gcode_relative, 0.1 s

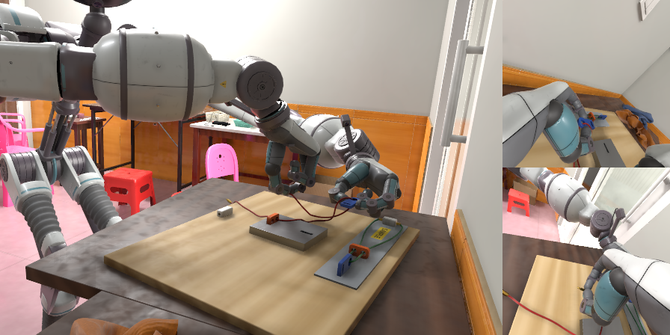R 808 68 835, 0 -1 -100, 31 95 -1, 0, tips 24 48 133, 28 66 135, 9 55 79. L 937 78 843, -3 -93 -37, -100 3 0, 7, tips 24 -37 134, 27 -74 136, 9 -56 79. Base. Camera 1256 -577 1078, -63 74 -24, 75 66 6

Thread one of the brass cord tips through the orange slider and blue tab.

T1 G91 G1 X11.6 Y-15.7 Z0.8 A-0.1 B0.4 C3.0 S0.0
T2 G91 G1 X1.4 Y-4.9 Z-1.6 A-0.1 B0.0 C0.6 S0.0
